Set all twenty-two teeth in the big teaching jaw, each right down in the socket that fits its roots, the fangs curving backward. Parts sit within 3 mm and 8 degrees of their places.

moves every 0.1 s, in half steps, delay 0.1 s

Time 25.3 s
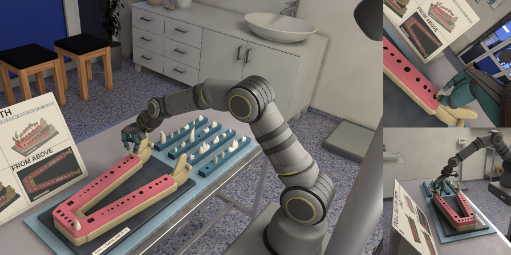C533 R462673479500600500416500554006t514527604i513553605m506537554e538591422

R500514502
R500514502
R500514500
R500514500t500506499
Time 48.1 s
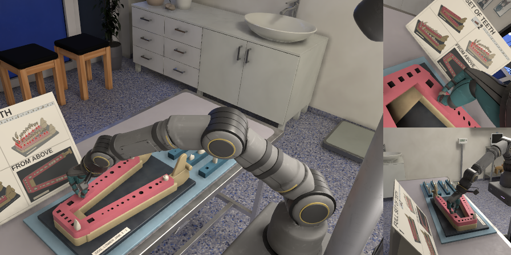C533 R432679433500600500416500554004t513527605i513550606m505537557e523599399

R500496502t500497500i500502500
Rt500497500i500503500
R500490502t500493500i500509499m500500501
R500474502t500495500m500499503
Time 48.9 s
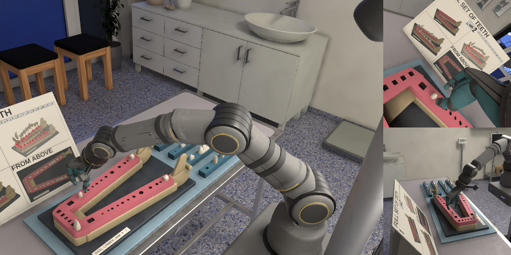C533 R432672435500600500416500554014t513521605i513559605m505536561e525597400

R551452629500504500500
R570462639
R586470637500506500500m500500501
R603474627
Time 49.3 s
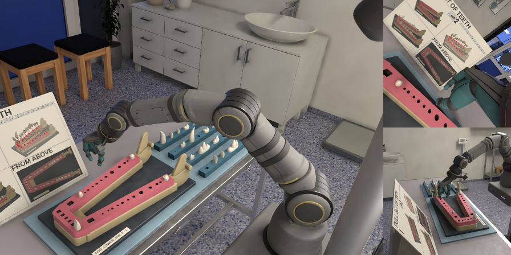C533 R441664456500600500417500556014t513521605i513558605m505536562e530593409

R618480616500504500500
R632482600500504500500
R641486587
R649490572500504498500e580458509
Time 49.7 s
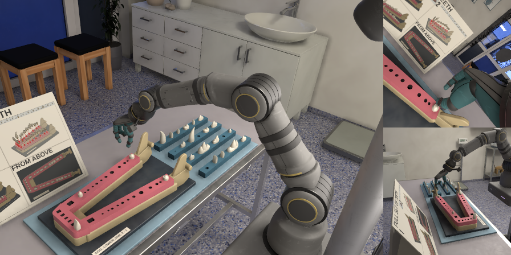C533 R460661474500600500418500558013t513521605i513558605m505536562e540587417

R656492559498504498500
R658494547498504498500
R661496538500504498500
R664500530500504498500
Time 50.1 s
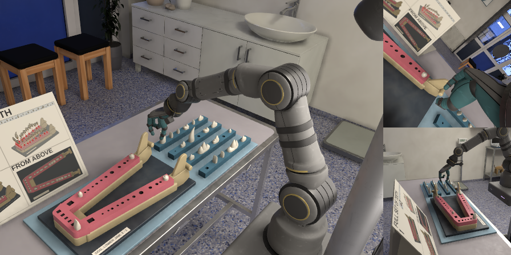C533 R486660484500600500420500559013t513521605i513558605m505536562e554580418

R665504522
R667506515
R664510508500502500500
R657514504
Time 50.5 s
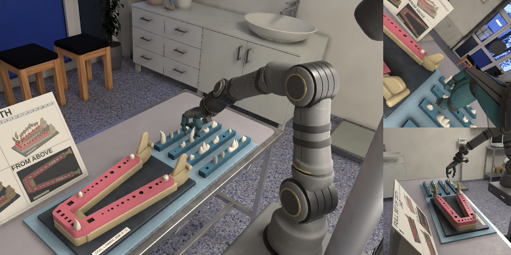C533 R513660487500600500421500561013t513521605i513558605m505536562e567576414

R643518500500504500500
R612524497
R578526497
R542520499498500498500
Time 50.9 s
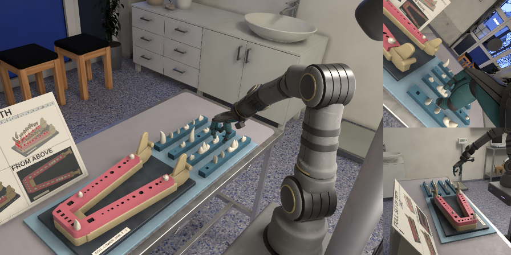C533 R535663487499600501422499562013t513521605i513558605m505536562e573574409

hold
hold
hold
hold
hold
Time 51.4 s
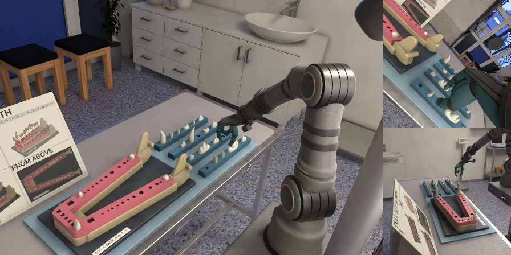C533 R539665487500600500422500562013t513521605i513558605m505536562e573574410

hold
R498500500
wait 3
B502499500
B510497500
R498502502 B523492500
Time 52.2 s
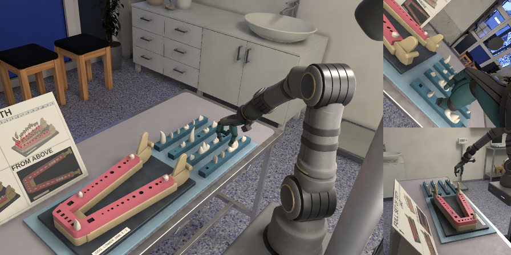C533 R539665487500600500422500562013t513521605i513558605m505536562e573574410

B537487501
B549483501
B555481501
B557480501
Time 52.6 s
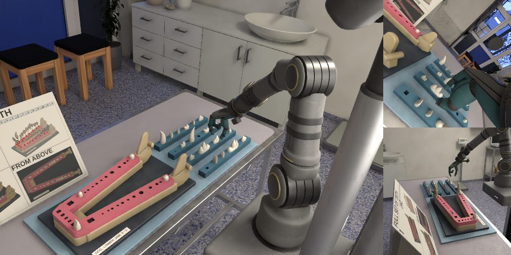C533 R531665499500600500421500562013t513521605i513558605m505536562e565574423

B554481501
B547483501
B536487501
B522492500
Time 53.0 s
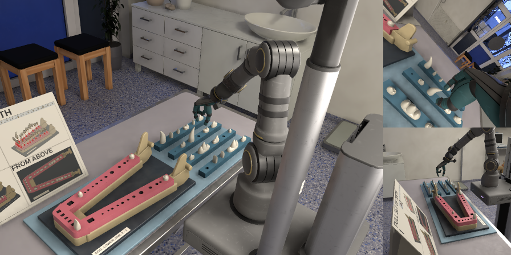C533 R519666520500600500421501562013t513521605i513558605m505536562e553574442

hold
hold
hold
hold
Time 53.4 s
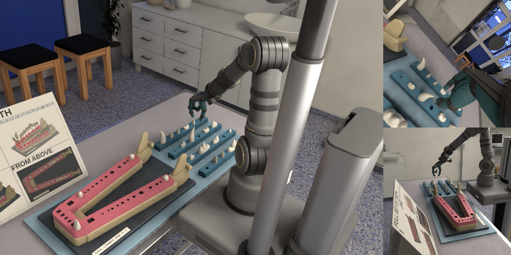C533 R516665525500600500421500562013t513521605i513558605m505536562e550574448

hold
R509492511
R523486524
R545492543
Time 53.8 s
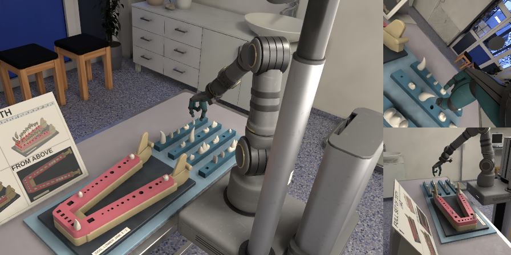C533 R516665525500600500421500562013t513521605i513558605m505536562e550574448

R563502561500502500500
R580518569
R592530568
R599540559500502500500
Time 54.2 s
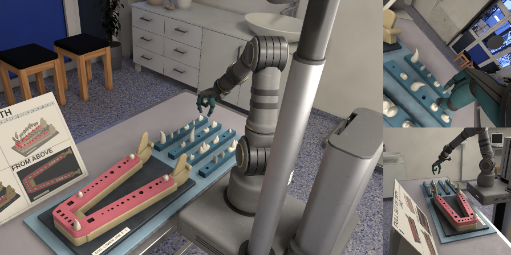C533 R525665533500600499422500562013t513521605i513558605m505536562e551576454

R600548551500504500500
R599556537
R589562526
R570560512502502500500
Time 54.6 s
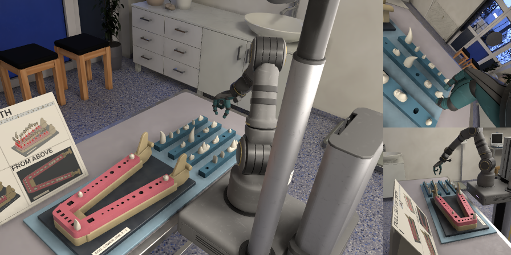C533 R541672542500600499423500563013t513521605i513558605m505536562e554580465

R547552507
R524534501
hold
hold
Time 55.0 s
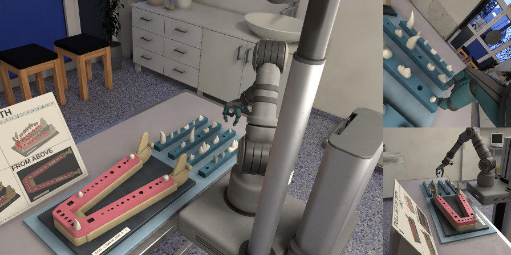C533 R551681543500600500423500564013t513521605i513558605m505536562e558584471

R500500500
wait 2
R500518500
R500534500
R500544500
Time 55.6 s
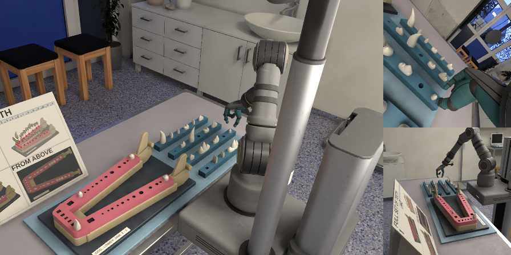C533 R552682543500600500423500564013t513521605i513558605m505536562e558585472

R500540498t500503500i500497500
R500530498t500505500i500495500
R500518500t500505500i500495500
R498508500t500505500i500495500
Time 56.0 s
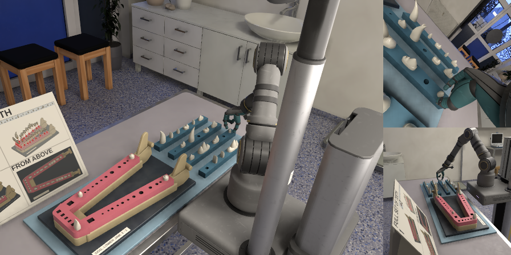C533 R552689543500600500423500564010t513523605i513556605m505536562e559587475

Rt499505500i500495500
Rt500505500i501495500
Rt500505500i501494500
Rt501503499i501496499
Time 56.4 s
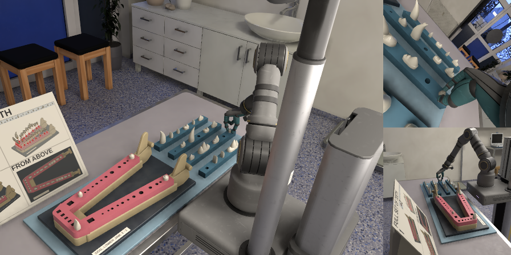C533 R552690543500600500423500564003t513528605i513551606m505536563e560588476

Rt501507497i501492497m500500498
Rm500500497
Rt500509497i501491497
Rm500500497
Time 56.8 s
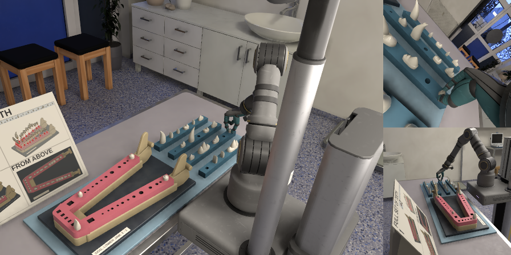C533 R552690543500600500423500564002t513529604i513550605m505536561e560588476

Rt500507499i501493499m500500497
R500490500t501506499i501494499
R500472500m500500498
R490446501
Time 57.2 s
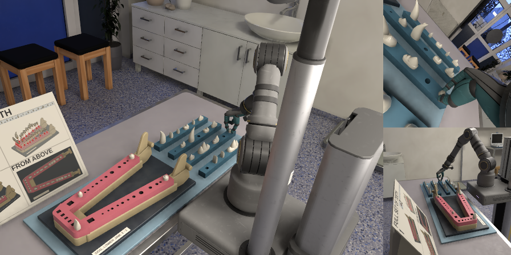C533 R552690543500600500423500564002t512529605i513550606m505537558e560587475

R476420503
R444410504500502498500
R402416505
R365430503
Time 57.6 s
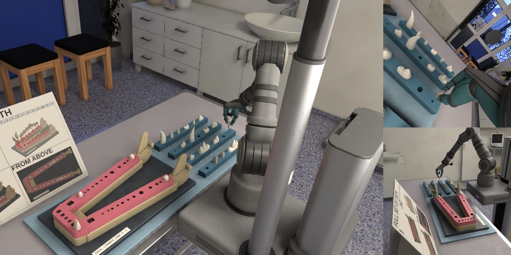C533 R548679543500600500423500564002t513529605i513550606m506537557e557583470

R345446499500502500500
R338456492
R335464486500504502500
R336470476
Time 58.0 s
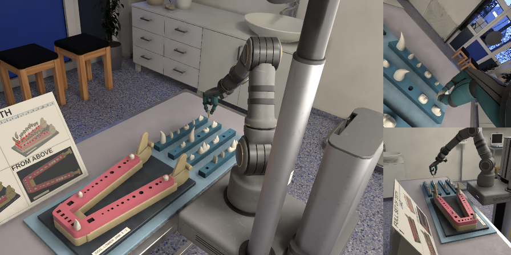C533 R525669544501600500424501565002t513529605i513550606m506537557e550579463

R335474468
R338478456500504500500
R341482446
R347484431500504500500
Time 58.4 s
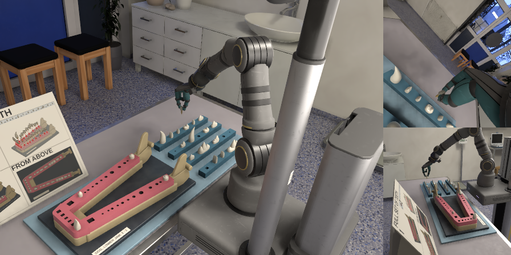C533 R498664539501600500425501566002t513529605i513550606m506537557e542579460

R354486418
R364488405500504502500
R375490391500504502500
R390494378500504502500t502507498i501492497
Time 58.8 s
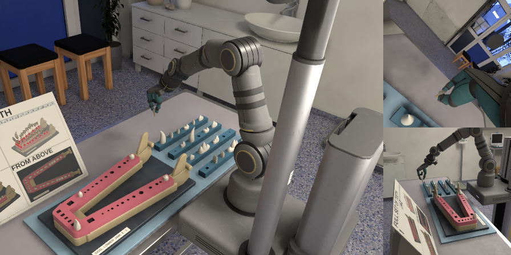C533 R474662527501600500426501568002t513529605i513550606m506537557e535579454

R402496364500504502500t502508498
R417498354500504500500i501491497m500500499
R430500347500504500500t501509497m500501498
R444502341500504500500
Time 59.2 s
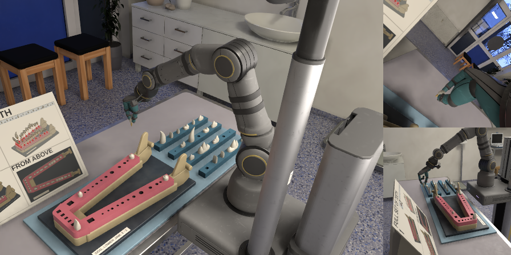C533 R456661505500600500428500569002t514529605i513550606m506537557e530578444

R456504338
R467506335498504500500t500508498i501492498
R477508334i501491497e515496440
R487510332e516498446
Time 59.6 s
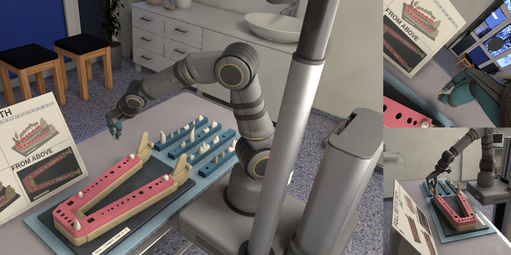C533 R448662479501600500429500571002t514529605i513550606m506538555e531577434

R495512331500502500500
R503514333t500507498i501494498
R509518334500504500500t500506498m500499501
R516522339t500507498
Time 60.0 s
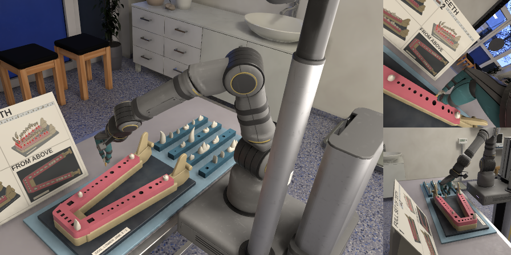C533 R446664451501600500430500572002t513529605i513549606m506538555e533577425

R519526345t500508498i501493498
R519530367498502500500t500509498i501492498
R517534399m500500499
R511530438t501509497i502491497
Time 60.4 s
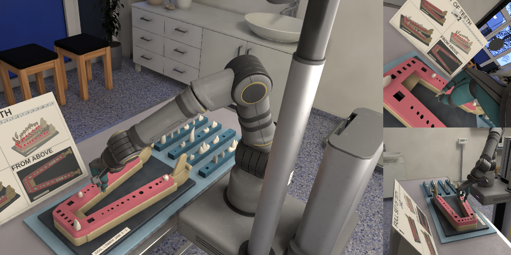C533 R449668425500600500431500573002t513529605i513550606m506537556e534578417

R507518469m500501499
Rt500506498i501493498
Ri500494498m500500501
hold
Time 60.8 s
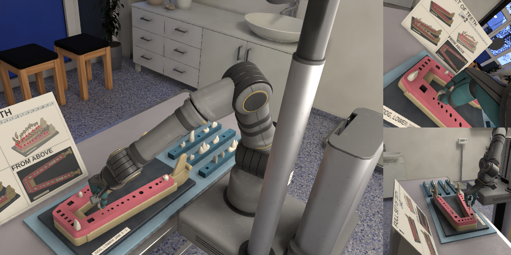C533 R450672417500600500432500573002t513529605i514550606m506537555e533580413

Rm500499502
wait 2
R500498504
hold
R500498504
R500498504
hold
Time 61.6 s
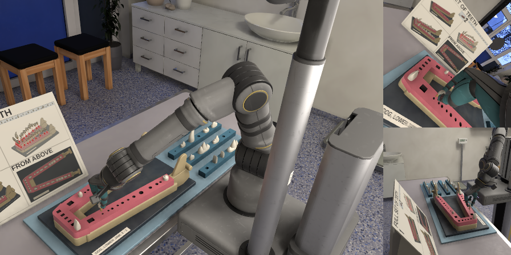C533 R450672417501600500431501573002t513529605i513550606m506536557e533580413

hold
R502500502
R506502501
R508506501502500502500
R506510501
R502514502
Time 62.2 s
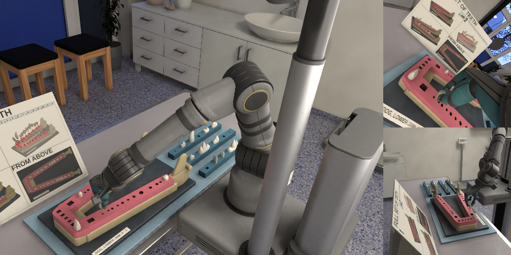C533 R451672417500600500432500573002t513529605i513550606m506536557e533579413

R500514502500500500500
R500514502
R500514504
R500514504
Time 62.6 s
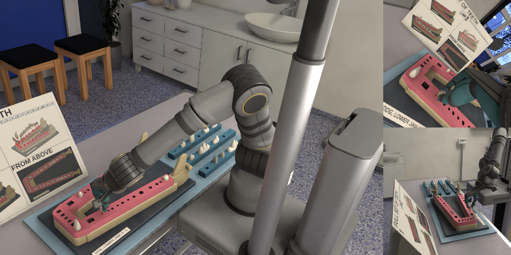C533 R451675417500600501432499573002t513529605i513550606m506536557e533580412

R500514502
R500514502
R500514502
R500512504
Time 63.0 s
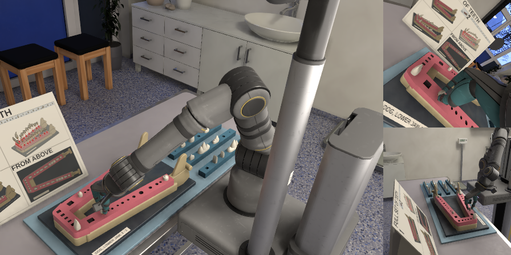C533 R451677417500600501432499573002t513529605i513550606m506536557e532581410

R500508502
hold
hold
hold
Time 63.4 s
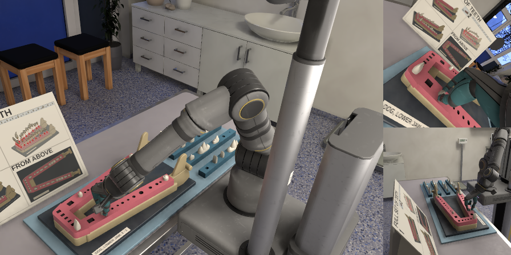C533 R451679417500600501432500573002t513529605i513550606m506536557e531582409

Rt501504499i501496499
R500498504t500501500i500499500
R500496504t500499500i500501500
Rt500498500i500501500
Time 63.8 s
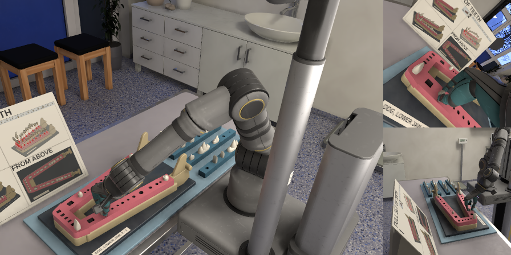C533 R451679417500600501432499573003t513528605i513551606m506536557e531582409

R500496502t500498500i500502500
R500494502t500498500i500503500
R500478502t500494500i500506500m500500501
R499458506i500506499m500499503
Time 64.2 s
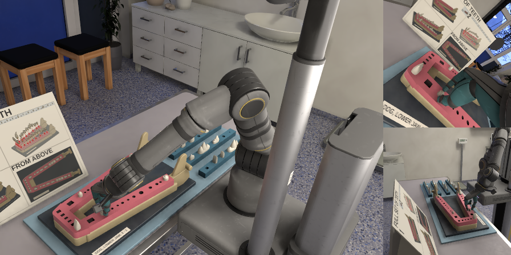C533 R451678417500600501432500573006t513526605i513553606m506537557e531582410

R493438527500494500500i500504499m500500504
R486428556500488500500t500500499i500499499m500500504
R474428593500480500500t500500499i499500500m500500502
R468432624498474500500m500500502
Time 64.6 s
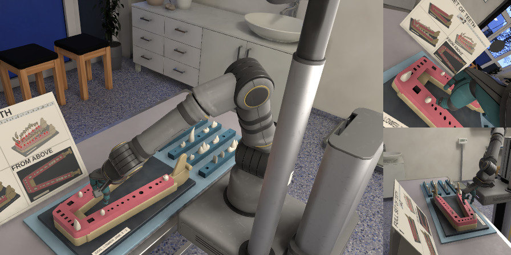C533 R450668422500600501429500570012t513522605i513557605m506536561e534578416

R464438647500468500500
R467444657500464500500
R470448660500462500500
R474452664500460500500
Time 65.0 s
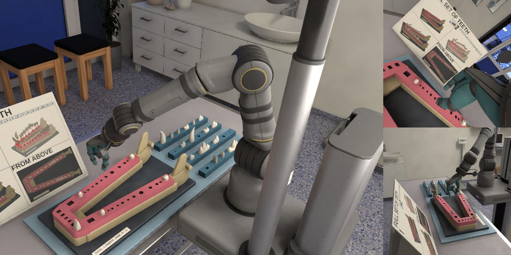C533 R444658445501600500417501556013t513522604i512558605m506536562e537575427

R480454665500456502500
R487458669502454502500
R497460669502450502500
R505464669500448502500
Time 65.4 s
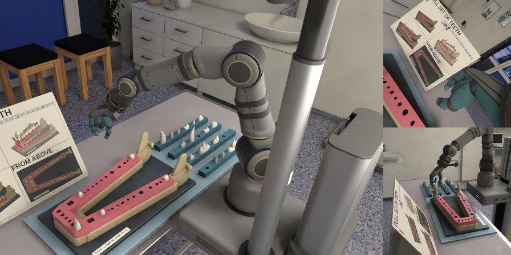C533 R441651471501600500406501535013t513522604i512558605m506536562e534576435

R519466667500444502500
R533470665500442504500
R550476661500438504500
R568482655500436502500
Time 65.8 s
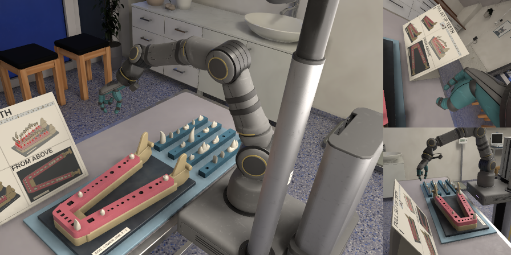C533 R444646499501600500400501504013t513522604i512558605m506536562e527579447

R589492643500434502500e474562608
R607504631500432500500e488566608
R625518611500434500500e504566602
R635532593498436500500e517562595
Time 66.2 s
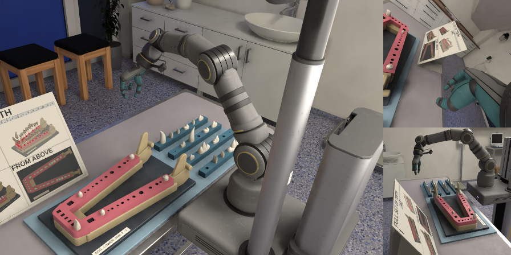C533 R459645522500600500406500467013t513522604i512558605m506536562e522589464

R643550572498440500500
R641566557498444500500
R635588539500452500500
R622604526500458500500
